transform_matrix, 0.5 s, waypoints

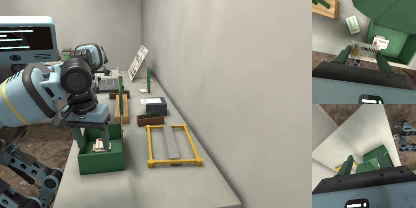R 611 -362 972, 4 18 -98, -100 7 -2, 66. L 485 -14 945, 16 5 -99, 29 -96 0, 74. Base. Camera 846 -897 1307, -10 93 -36, 99 11 0
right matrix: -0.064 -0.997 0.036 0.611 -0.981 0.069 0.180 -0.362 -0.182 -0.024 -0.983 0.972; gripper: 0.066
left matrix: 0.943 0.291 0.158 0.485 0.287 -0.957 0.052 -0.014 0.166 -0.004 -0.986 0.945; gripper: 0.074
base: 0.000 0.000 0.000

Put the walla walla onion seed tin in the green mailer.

left matrix: 0.943 0.289 0.164 0.527 0.285 -0.957 0.048 -0.105 0.170 0.002 -0.985 0.900; gripper: 0.064
